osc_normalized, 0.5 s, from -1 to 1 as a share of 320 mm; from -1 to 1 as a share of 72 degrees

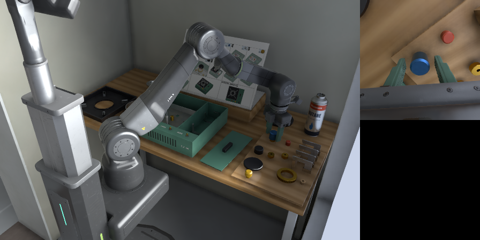R 543 -397 41, 0 1 -100, -55 -83 0, 52. Base. Camera -581 -654 829, 71 45 -55, 53 -85 -1

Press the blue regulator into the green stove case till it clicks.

[0.001, 0.002, -0.002, -0.004, 0.002, 0.000, 1.00, 0.000, 0.000, 0.000]
